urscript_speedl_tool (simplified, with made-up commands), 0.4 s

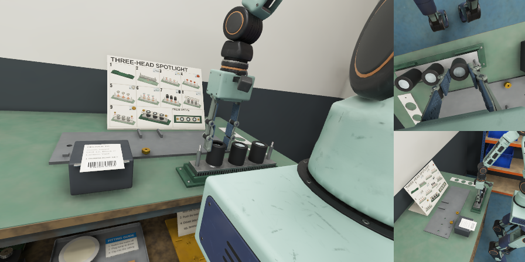R 87 191 482, -1 100 0, -90 -1 -43, 46. Base. Camera 291, 5 33 94, 99 -15 0

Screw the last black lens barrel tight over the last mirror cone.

speedl(in_tool([0.001, -0.002, 0.005, 0.00, 0.00, 0.00]), a=5)
rq_move(183)
set_base([0.000, 0.000, 0.000])
